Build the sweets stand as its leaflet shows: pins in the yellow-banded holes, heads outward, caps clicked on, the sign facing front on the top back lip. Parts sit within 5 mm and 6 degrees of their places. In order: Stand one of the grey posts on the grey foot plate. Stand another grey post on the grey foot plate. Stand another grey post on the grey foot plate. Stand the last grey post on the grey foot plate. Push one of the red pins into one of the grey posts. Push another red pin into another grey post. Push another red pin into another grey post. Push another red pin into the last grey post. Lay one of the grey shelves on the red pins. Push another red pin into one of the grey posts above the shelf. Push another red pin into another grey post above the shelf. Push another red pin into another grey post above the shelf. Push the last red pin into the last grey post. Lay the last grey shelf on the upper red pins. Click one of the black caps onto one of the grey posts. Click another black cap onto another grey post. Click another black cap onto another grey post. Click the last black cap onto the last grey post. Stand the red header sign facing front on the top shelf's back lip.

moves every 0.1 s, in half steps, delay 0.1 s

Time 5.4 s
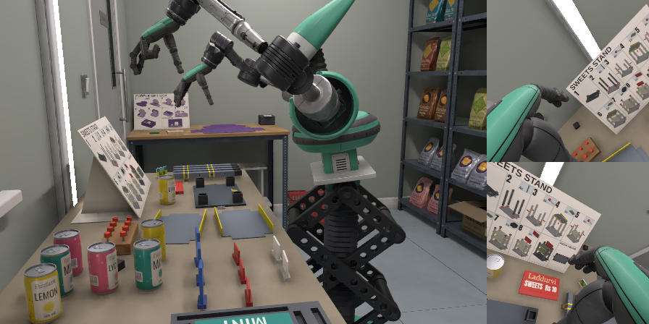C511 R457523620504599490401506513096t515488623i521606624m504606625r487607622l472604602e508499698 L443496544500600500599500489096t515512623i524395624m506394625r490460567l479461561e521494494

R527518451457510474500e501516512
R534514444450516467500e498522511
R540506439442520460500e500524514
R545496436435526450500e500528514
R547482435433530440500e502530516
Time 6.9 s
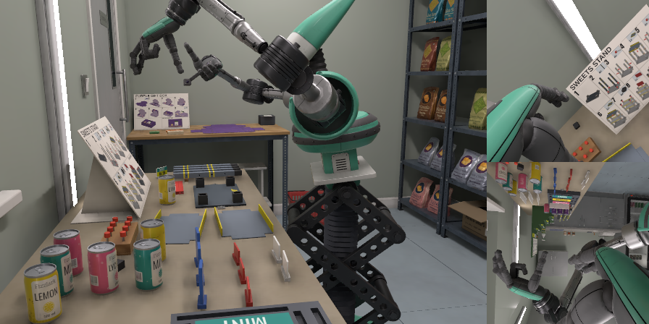C511 R458485592456449426549555433096t515488623i521606624m504606625r487607622l472604602e511518710 L443496544500600500599500489096t515512623i524395624m506394625r490460566l479461560e521494494

R374468599422544381500
R377492610425544389500
R386516616427544395500
R401538620431544400500e512514513
R420562619434544404500e511514512
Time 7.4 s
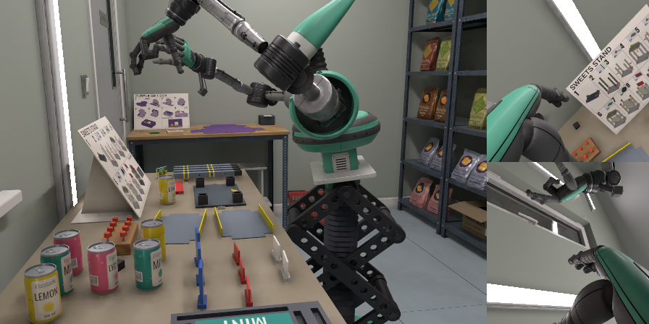C511 R425483621402496479520452414096t515488623i521606624m504606625r487607622l472604602e516522715 L443496544500600500599500489096t515512623i524395624m506394625r490460566l479461560e521494494

R441582611438544406500
R464588604442544411500
R486596594447544415500
R506598584456542421500
R521594574465540427500
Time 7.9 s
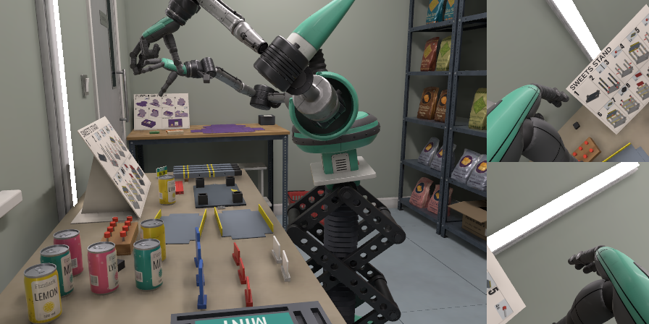C511 R415509649425566497441431458096t515488623i521606624m504606625r487607622l472604602e519525718 L443496544500600500599500489096t515512623i524395624m506394625r490460566l479461560e521495494

R533586567472538434500
R543574560480536441500
R550562553487532448500
R551550547494526453500
R549542541498522460500
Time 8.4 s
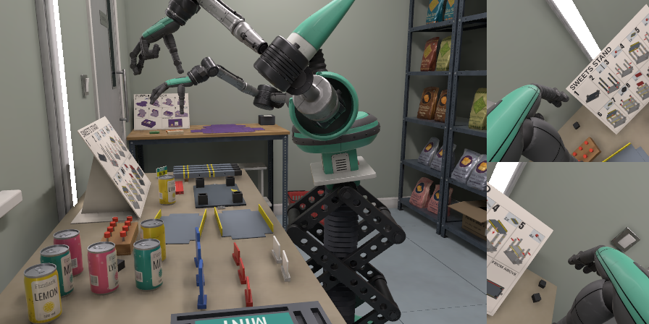C511 R427530665469595497405468495096t515488623i521606624m504606625r487607622l472604602e523525721 L443496544500600500599500489096t515512623i524395624m506394625r490460566l479461560e521495494

R546532536502518464500
R542526531502514469500
R536518526503512476500
R528512519502508482500
R519508513501506487500
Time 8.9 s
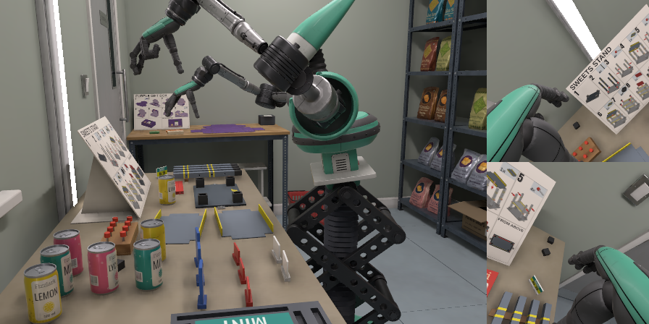C511 R440538673495600500401495509096t515488623i521606624m504606625r487607622l472604602e525524723 L443496544500600500599500489096t515512623i524395624m506394625r490460566l479461560e521495494

R510504507
R505502504
R503500500502500499500
hold
hold
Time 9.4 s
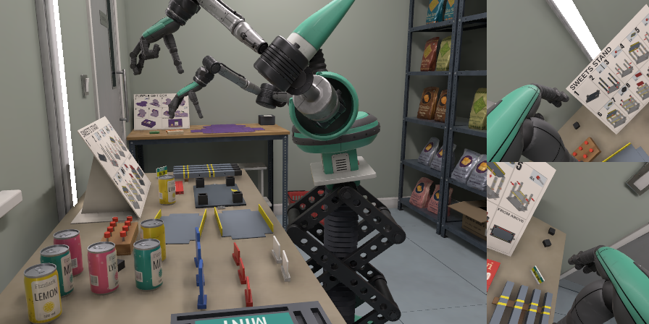C511 R442539675500600500401500511096t515488623i521606624m504606625r487607622l472604602e526524723 L443496544500600500599500489096t515512623i524395624m506394625r490460566l479461560e521495494

hold
Rr500499500
Ri501500500m501500500r500480501l501492504
Ri502500500m502500500r501448487l503463506
Ri502500500r502438457l507439486
Rr502460448l506448460
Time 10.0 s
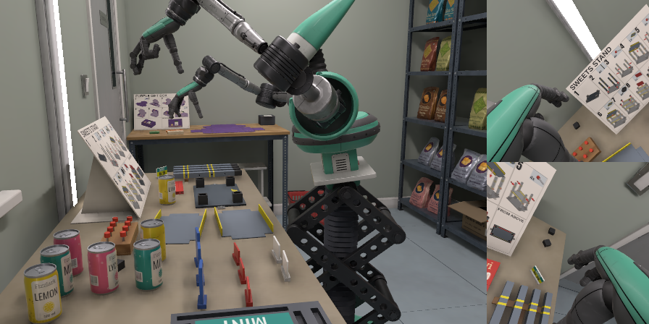C511 R442539675500600500401500511096t515488623i523605624m505606625r488565615l474577609e526524723 L443496544500600500599500489096t515512623i524395624m506394625r490460566l479461560e521495494

Rr502488463l504475456
Rr501499488l500497472
Rr500500498l500500492
R500500497500496500500t500502501i500494501m500497500r500500497l500501496
R507506485498484497500t500508501i500489501m500492500
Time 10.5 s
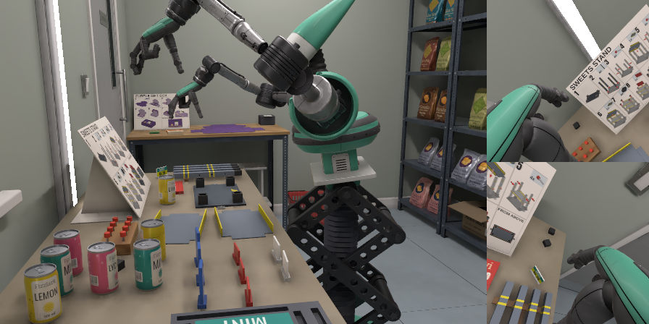C511 R442539675500600500401500511096t515488623i523605624m506606625r490540569l479538562e526524723 L443496544500600500599500489096t515512623i524395624m506394625r490460566l479461560e521495494

R516514474495470496500t500511501i501486501m500488500
R522520462494460495500t500513501i501488500m500488500
R526522457493454493500t500512500i500489500m500488500
R528524453493450493500t500512500i500489500m500488500
R528526453493450493500t500512500i500489500m500488500
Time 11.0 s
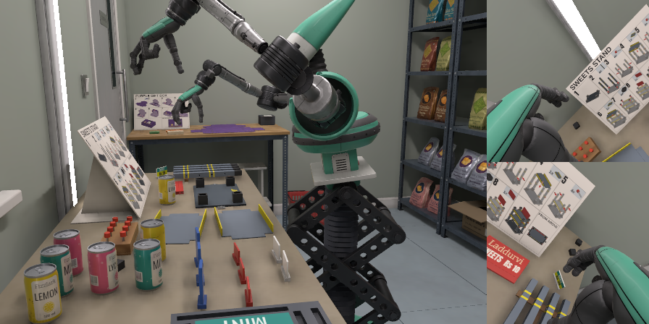C511 R447543666505600497402505479066t515505625i524585626m506589625r490540566l478539560e527526724 L443496544500600500599500489096t515512623i524395624m506394625r490460566l479461560e521495494

R525526453493450493500t500511500i500488500m501488500
R525526453493450493500t500510500i500489500m501488500
R525530453493450493500t500510500i500494500m500490500
R526534454493452493500t500508500i500497500m500495500
R526538454493452493500t500503500m500497500
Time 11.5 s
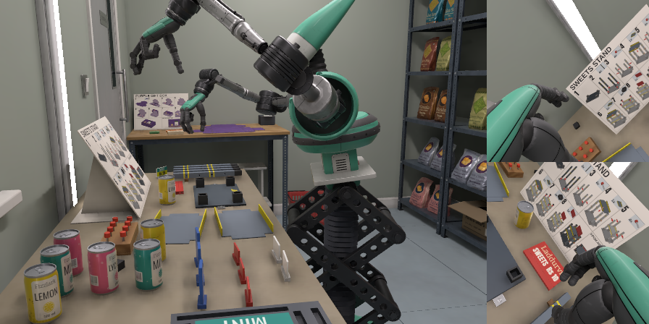C511 R454551653514599495422507437033t515522625i524569626m506570625r490540566l478539560e526531722 L443496544500600500599500489096t515512623i524395624m506394625r490460566l479461560e521495494

R525540453494450492500t500502499i500497499m500498499
R525544453494450492500t501511497i499494498m500493498r500501498l501500498
R527550451493450493500t500501500i499500500m500499500r500501500l501500500
R527554451493450493500i500502501m500502501
R527556451493450493500r500500501l500500501
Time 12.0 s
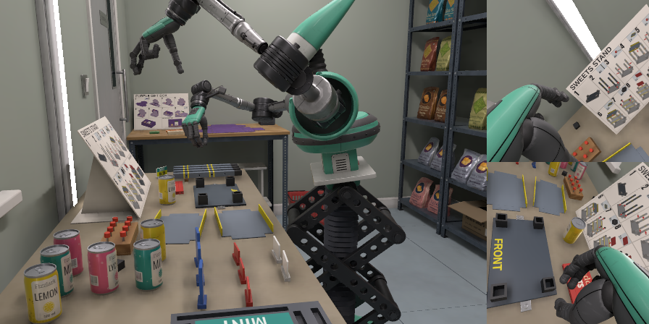C511 R461563641522597497458507409023t516528624i523566625m507566625r490541566l479539559e520538716 L443496544500600500599500489096t515512623i524395624m506394625r490460566l479461560e521495494

R525556453493452493500
R525556453493452493500
R526554454494454492500e472522454
R524550458495456493500e475518454
R518538467495466496500e480514462
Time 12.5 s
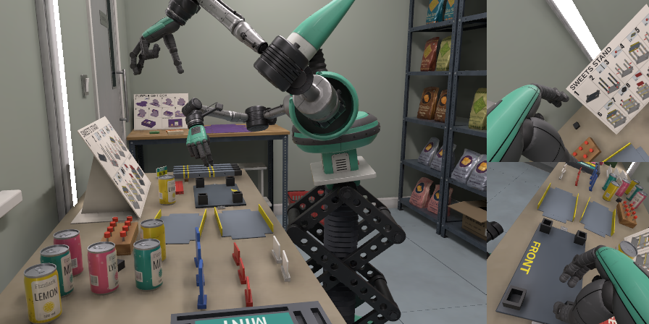C511 R468578629529596503501502400028t515525624i524568626m506569625r490540566l479539560e513547706 L443496544500600500599500489096t515512623i524395624m506394625r490460566l479461560e521495494

R513528476496476498500
R506514488499488498500
hold
hold
hold
hold
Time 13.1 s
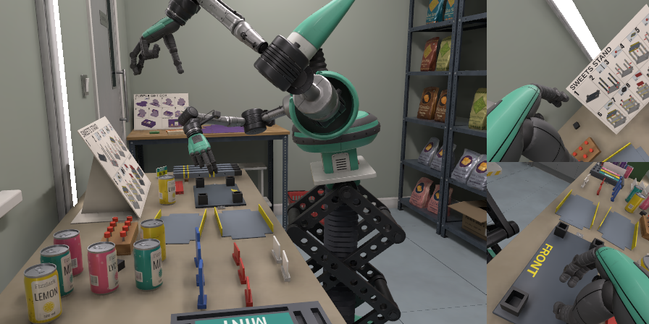C511 R470583624530595505516500401028t515525624i524568626m506569625r490540566l479539560e509549699 L443496544500600500599500489096t515512623i524395624m506394625r490460566l479461560e521494494

B500499500
B501492499
B502478499
B503462498
B504450497
B505443496
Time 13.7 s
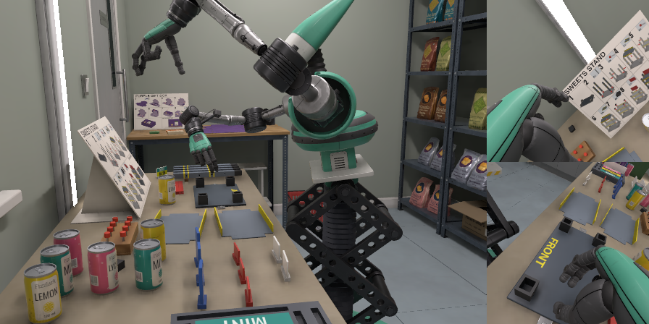C511 R470583635530595506516501401028t515525624i524568626m506569625r490540566l479539560e510549708 L443497554500600501599500489096t515512623i524395624m506394625r490460566l479461560e521494502

B505442496
B504448497
B503459498
B502473498
B501488499
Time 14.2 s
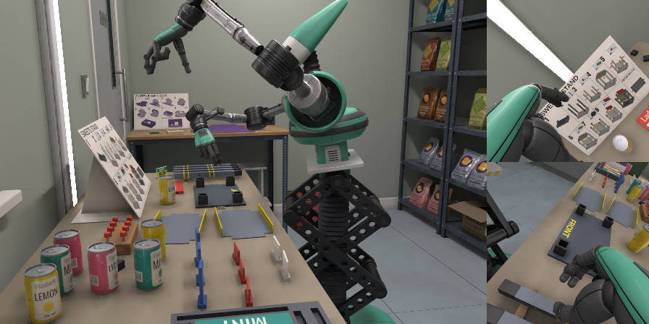C511 R471583664530595504515500401028t515525624i524568626m506569625r490540566l479539560e512549736 L443496585500600500599500488096t515512623i524395624m506394625r490460566l479461560e520494531

hold
hold
hold
hold
hold
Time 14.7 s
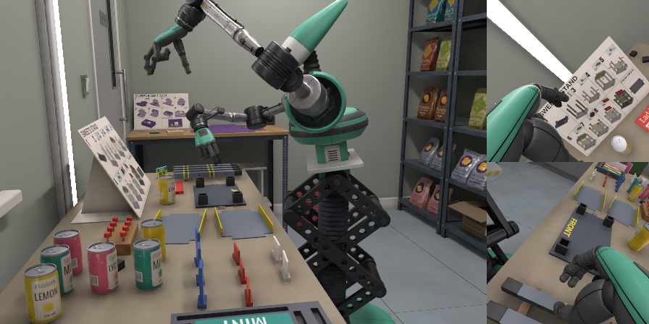C511 R471583664530595505515500401028t515525624i524568626m506569625r490540566l479539560e512549739 L443497584500600500599500487096t515512623i524395624m506394625r490460566l479461560e520494534

hold
hold
hold
hold
hold
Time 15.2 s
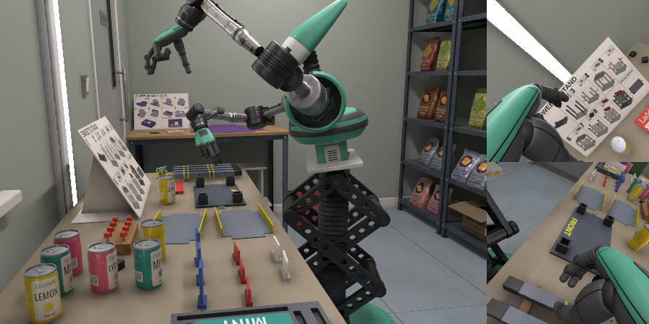C511 R471583665530595505515500401028t515525624i524568626m506569625r490540566l479539560e512549739 L443496585500600500599500487096t515512623i524395624m506394625r490460566l479461560e520494534

R501522504
R502544506
R502550506
R501542504t500504500i500497500m500497500
R501532502t500506500i500494500m500495500
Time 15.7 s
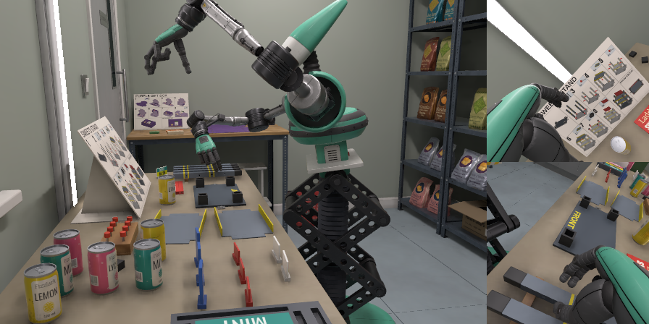C511 R472591666531595505515500401028t515525624i524568626m506568625r490540566l479539560e514552739 L443496585500600500599500487096t515512623i524395624m506394625r490460566l479461560e520494534

R500524500m500495500
Rt500505500i500494500m500495500
R500504500t500499500i500499500m500495500
Rt500501500i500498500m500499500
Rt500510497i499495498m500497498r500500498l500500499
Rt501518494i499491497m499494496r500500497l500500497
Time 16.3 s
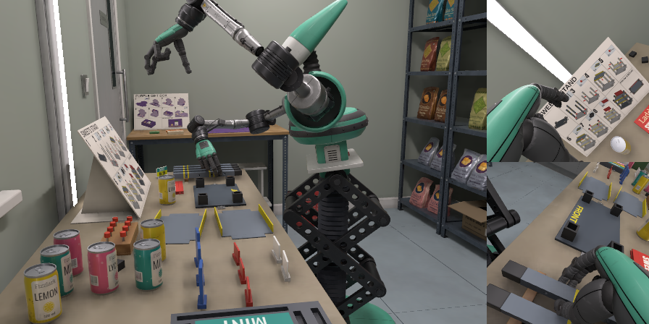C511 R472595666531595505515500401018t515529625i524562626m507562626r490540566l479539560e514554739 L443496585500600500599500487096t515512623i524395624m506394625r490460566l479461560e520494534

Rt502523492i498489496m499491496
R500496500t502521493r500500497l501501497 L502500506500502500500t500497501i500506501m500503500
R500482500i498489496m500490496r500500497 L507508534496512498500t500492501i500511501m500508500
R501462502l501501498 L514518568491522494500t500488501i500514500m500512500
R503440508498502504500r500500497l500500498 L520528594490530493500t500488500i500512500m500512500
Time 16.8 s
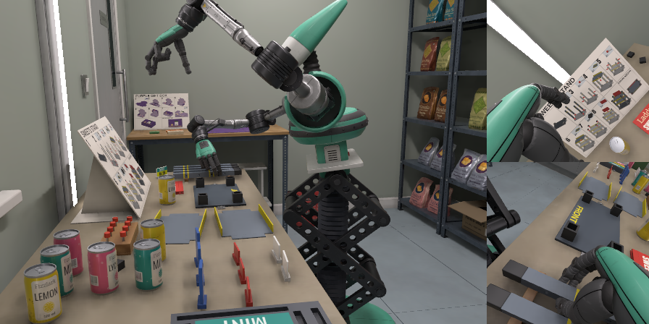C511 R472594666531595505515500401015t515532624i523561625m506562625r490540562l479540556e514553739 L443497587501600499599499484094t515509624i524401625m506397625r490460566l479461560e519494535

R506424518500502510500 L522534607490534493500t500489500i500512500m500512500e470482531
R512420538499502523500r500500497l500500498 L522542607491536491500t500488500i500513500m500512500e470484534
R522426558500504534500e549464576 L523546604494536492500t500486500i500512500m500512500e467488536
R526434570499506540500e568462584 L523552601496536491500t500488500i500512500m500512500e464498536
R525432573499506543500t503521493r499501498l500501499 L522554600499534491500t500490500i500505500m500512500e462500537
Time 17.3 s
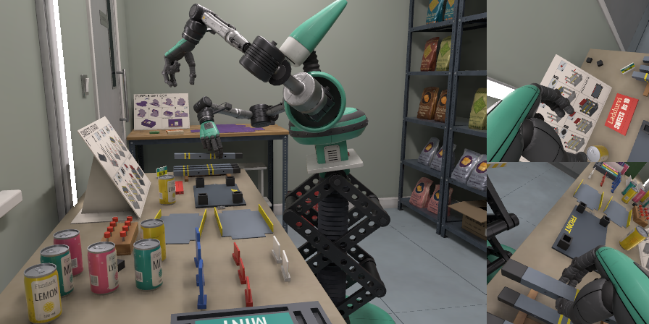C511 R474577674516599504512502401015t515532624i523561625m507562625r491540558l479540553e519547750 L449507613506599489589490456053t515489624i524423625m506418625r490460566l479461560e511490543

R525438573499506543500 L520560596500534490500t500491500i500505500m500510500e462506537
R524438571499506543500 L520564594503534490500t500497500i500503500m500505500e463508538
R521438571500506542500r500502499l500501499 L519566592504532492500t500497500i500503500m500503500
R517438572500506542500 L519568589506530491500t500497499m500502499
R504436571499506543500 L518568588506530491500t501485496i499508498m500508497r500499498l500500498
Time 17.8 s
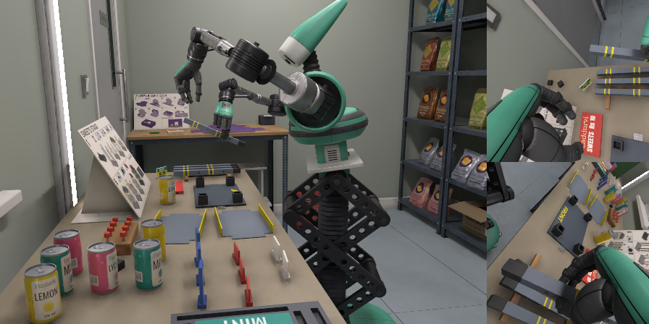C511 R478560693476597504505505400014t515532624i523561625m507562625r490542556l478541551e543536769 L454523639511598486570483431031t515478624i524431625m506431625r490460566l479461560e501491553

R491438570500504544500 L517570586509530491500t500499500i500501500m500501500r500499500l501500500
R479440567499504543500 L518574583510528490500t501491498i499505499m500504499r500500498l500500499e465528544
R466442563499506543500 L516576582510526490500t499506502i500496501m500496502r500500501l500500501
R455444557499506540500 L515576580513524491500
R448446554501506539500 L515578580513524491500
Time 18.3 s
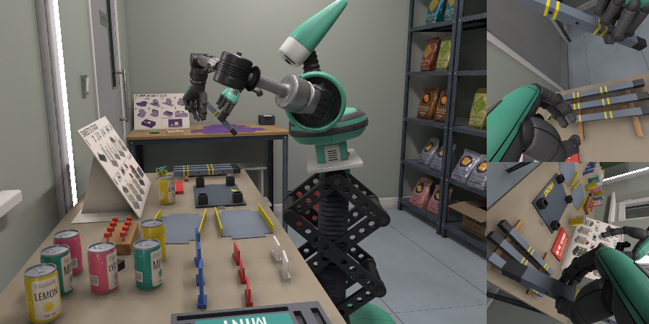C511 R474543711441580505498505400014t515532624i523561625m507562625r490543556l478542551e568523775 L459542661516598489548482414018t516469623i523436625m506435624r490460565l479461559e491499566

R444448552499506540500 L514582578513522491500
R444448552498506538500 L515584576516522491500e476554552
R445448554498506538500 L515584573516520491500
R446448551501506539500 L513586570516518491500
R449454549501504536500 L510586566516516491500
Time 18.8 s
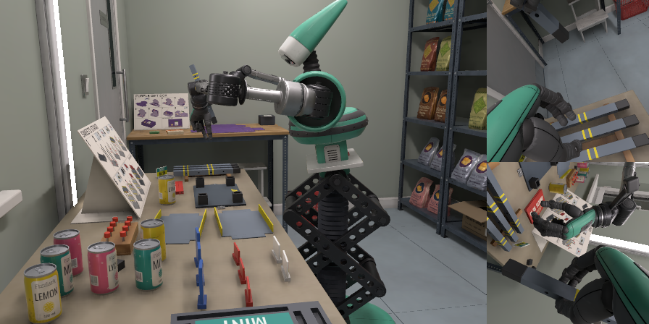C511 R459528725417555508492503400015t515532624i523561625m507562625r490543556l478542551e573518775 L464563682524597497528490404028t515475624i523432625m506432626r490460566l478461560e484513580

R453458544499504533500 L509580560514514492500
R463466534499504526500 L508564549511512495500
R475476523500502517500 L507544534509508496500e501534529
R488486511500502510500 L504520517506504498500
hold
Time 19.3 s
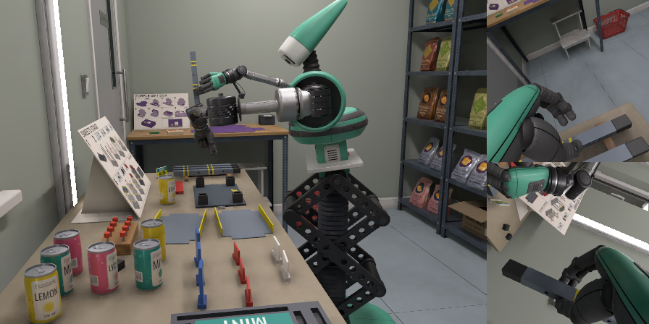C511 R447518736406533511488500401014t515532624i523561625m507562625r490543556l478542551e572520775 L467582697531595504515499401028t515475624i523432625m506432626r490460566l478461560e483529592

R500498497501500502500
hold
R502500499
L499504498
L498524494
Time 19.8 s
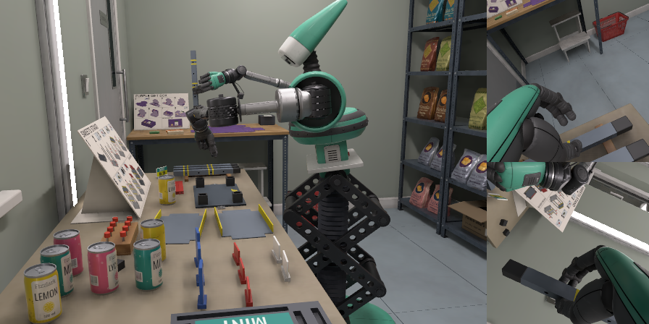C511 R447517736406531512488500401014t515532624i523561625m507561625r490543556l478542551e572520775 L467583698531595504514500401028t515475624i523432625m506432626r490460566l478461560e482529593

L499544488
L500548490
L500542493t500496500i500503500m500503500
L499532498t500494500i500505500m500506500
L500524500t500494500i500505500
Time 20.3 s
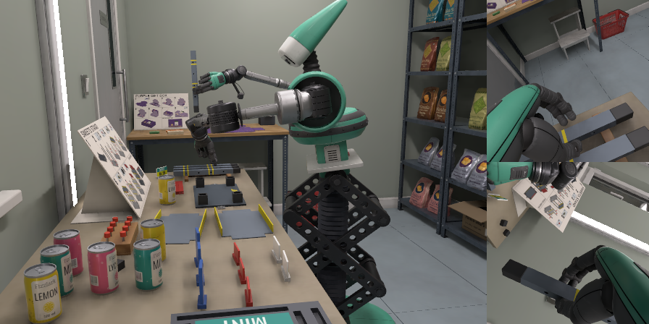C511 R447517736406531512488500401014t515532624i523561625m507561625r490543556l478542551e572520775 L467592696531595504514500401026t515474624i523432625m506432626r490460566l478461560e483534592

L501512502t500495500i500505500m500506500
Lt500500499i500505500m500501500
Lt500496498i500502499m500503498
Lt501487496i499505498m500506497r500500498l501500498
Lt502479493i499508497m500509496r500500497
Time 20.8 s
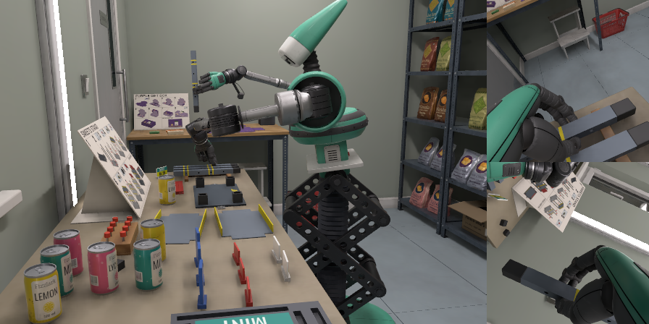C511 R447517736406531512488500401014t515532624i523561625m507561625r490543556l478542551e572520775 L467595696531595504514500401017t515470624i524438625m506438625r490460566l478461560e483536592

Lt502478493i499509497m500509496r500500497l501500497
L500496500m500510496r500500497
L500476500r500500497l501500497
R499500496 L499452496500500503500m499510496r500500497e496468491
R495514472 L492428481501500512500t502480493r500500497l500500498e493448476
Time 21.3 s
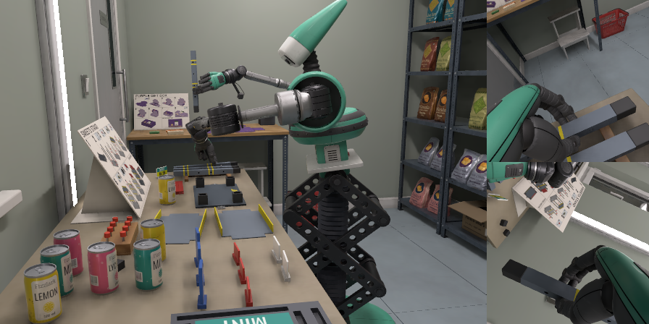C511 R446517736406531512488500401014t515532624i523561625m507561625r490543556l478542551e572520775 L467593696531595504514500401014t515468624i524438625m507438625r490460561l479461555e483535592

R487532443 L483414466499502523500r500499497l500500498
R480548421 L470420440500504537500
R476554411 L460434423500508549500t503480493r500499498l500499498
R475556407 L457444415499508554500
R477554406e437540488 L457444415499508554500e525452418
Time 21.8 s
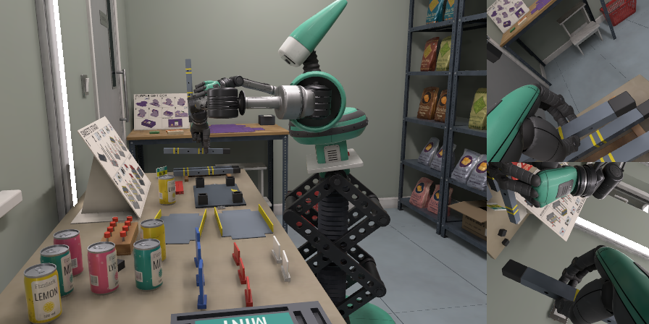C511 R441528719406531512488500401014t515532624i523561625m507561625r490543556l478542551e563526774 L458574682501600504510504401014t515468624i524438625m506438626r490459558l479460552e483521578

R478554410 L458444417498508553500r500499499l500499499e531458419
R478554410 L455444417499508554500e536470420
R478556410498500501500 L455448417498508556500e542480418
R475554410 L454448415498508556500i498510497r499499499l500499500e546490423
R477552413 L455450417499508554500e550500425
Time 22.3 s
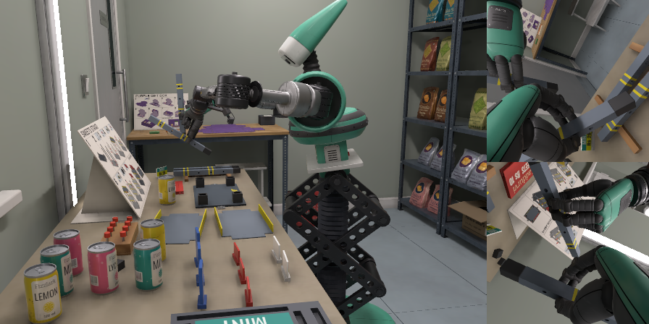C511 R435543695406531511488499401015t516532624i523561625m507561625r490543556l478542551e546540769 L445559660453588505500506400014t515468624i524438625m506438625r490458557l478459551e492512556

R480548421 L454452415499508554500e555504426
R485536437 L454450415499508554500
R490524458 L454450415498506553500
R497514478 L455452419498506553500
L458456424499506550500
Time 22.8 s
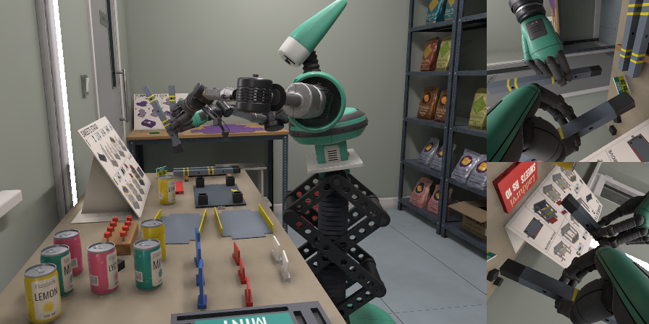C511 R430553679406531512488500401015t516532624i523561625m507561625r490543556l478542551e533554757 L431545638417556510491504401014t516468624i524438625m506438625r490457556l478458551e507514538

L467466440499506540500
L475476459500504527500
L487486478500502514500
hold
hold
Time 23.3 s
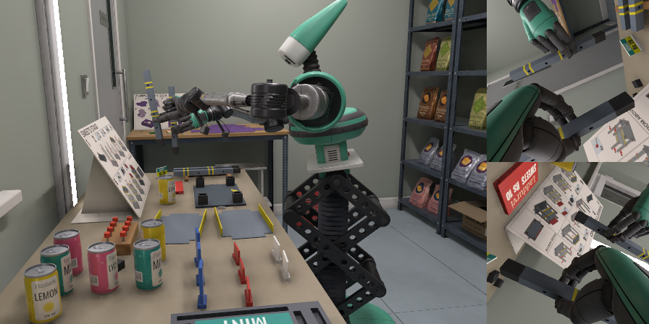C511 R430554678405531512488500401015t516532624i523561625m507561625r490543556l478542551e533555757 L424538627406532513486501401014t516468624i524438625m506438625r490457556l478458551e516517530

hold
R500498500
B499500501
B492503509
B478507525
Rt502521492i499490497 Lt501480493 B462512542
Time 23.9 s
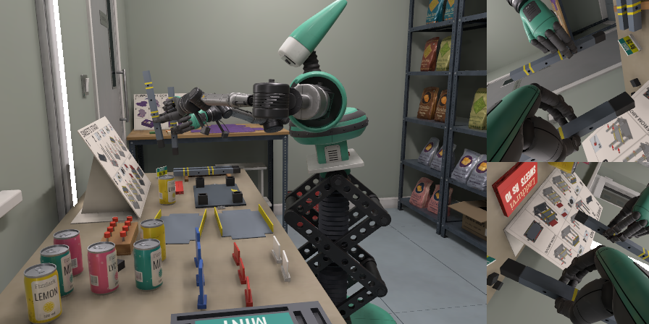C511 R430554676405531510490499401015t516532624i523561625m507561625r490543556l478542551e533554756 L425539624406533512488500401014t516468624i524438625m506438625r490457556l478458551e518517529

B451515554
B446516559
B447516558
B455514550
B468510536
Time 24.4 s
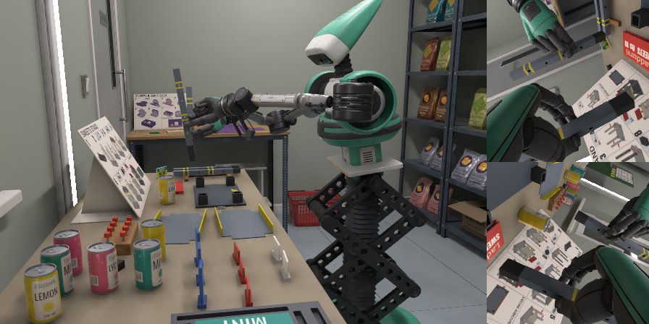C511 R454553636405530491509500400014t516532624i524561626m507562625r490543556l478542551e537554737 L459538584405532493507501400014t516468624i524438625m506438625r490457556l478458551e564517511

B484504519
hold
hold
hold
hold
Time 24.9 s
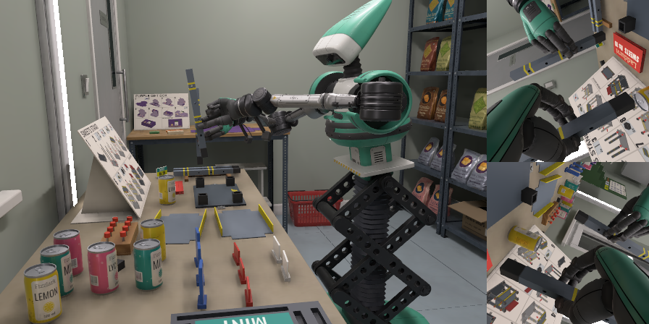C511 R459554628406531487514499401014t516532624i524562626m507562625r490543556l478542551e539555730 L466539577406532489512500401014t516468624i524438625m506438625r490457556l478458551e581517507

hold
hold
hold
hold
hold
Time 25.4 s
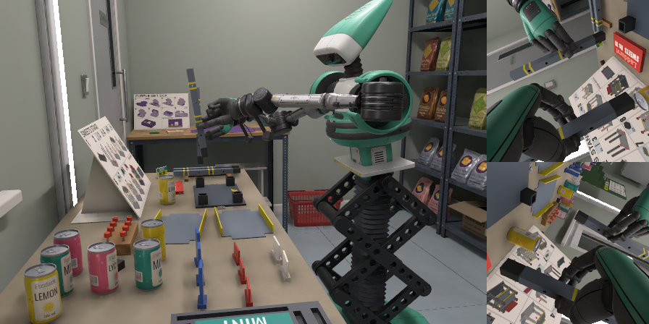C511 R460554628406531487514500401014t516532624i524562626m507562625r490543556l478542551e539554730 L467538576406532488512501401014t516468624i524438625m506438625r490457556l478458551e581517507

hold
R502526506 L502524503
R501556512 L501552504t500481493
R499564513 L500576507
R498546511 L499582508
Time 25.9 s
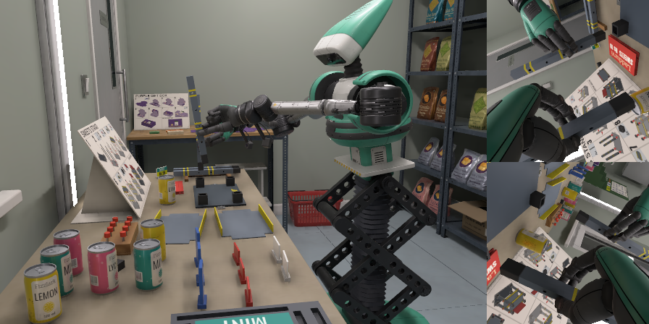C511 R460561629406531487514500401014t516532624i524562626m507562625r490543556l478542551e541556731 L467545577406532488512501401014t515468624i524438625m506438625r490457556l478458551e581520507

R500524507 L500582507
L502572506
L501554504
L500536503
L500518503
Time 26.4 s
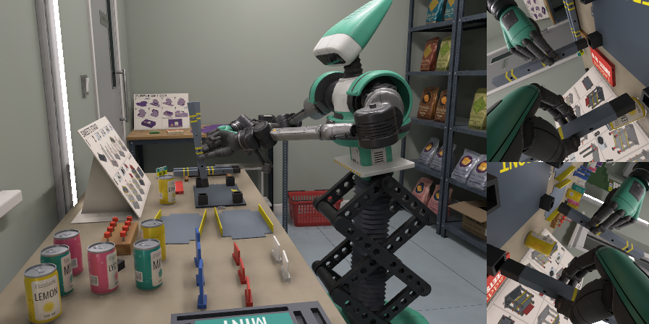C511 R460566630406531487514500401014t516532624i524562626m507562625r490543556l478542551e543558732 L467564579406532489512501401014t515468624i524438625m506438625r490457556l478458551e579532508

hold
L503500500
hold
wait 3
L501496502
hold
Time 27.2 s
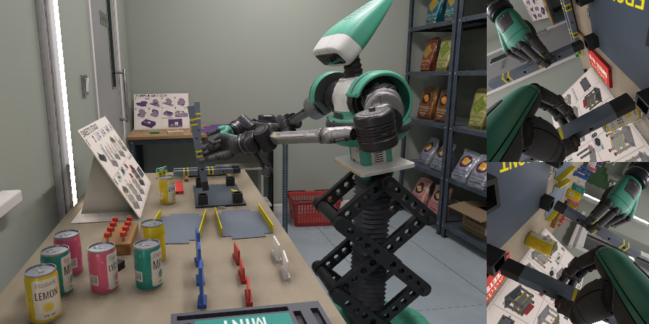C511 R460566631406531487514500401014t516532624i524562626m507562625r490543556l478542551e543558732 L467565579406532489512501401014t515468624i524438625m506438625r490457556l478458551e579534509

hold
hold
R500500500501498502500 L502502496499500506500
R499502498500496503500 L504506495497502510500
R499504498 L504508492497502512500
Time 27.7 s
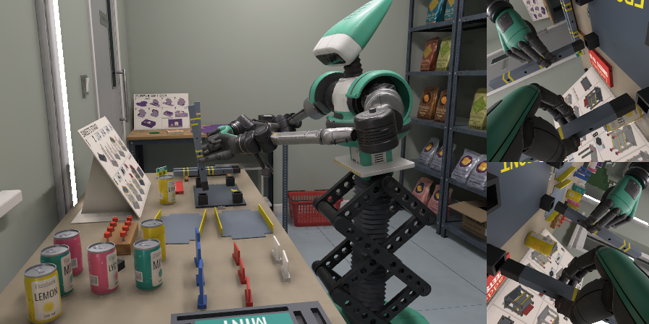C511 R459566630406530486515500401014t516532624i524562626m507562625r490543556l478542551e543558732 L467566579405530489512500401014t515468624i524438625m506438625r490457556l478458551e579534509

R499502498501498502500 L503506493497502512500
R499502498501498502500 L503506493497502512500
L504504495498502511500
R500502500500498500500 L502504496
L502500499500500503500
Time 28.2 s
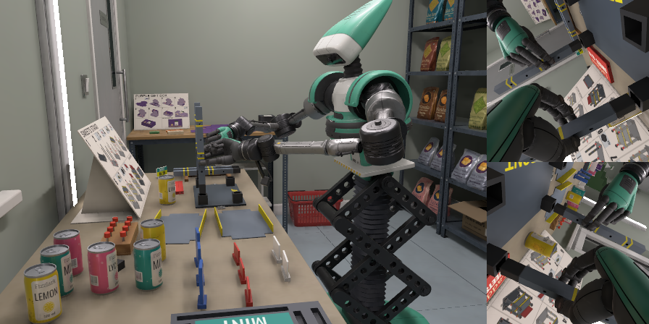C511 R459567630406529484517500401014t516532624i524562626m507562625r490543556l478542551e543558732 L468567577403520490510499401014t515468624i524438625m506438625r490457556l478458551e583541509

hold
hold
hold
hold
R503496500
hold
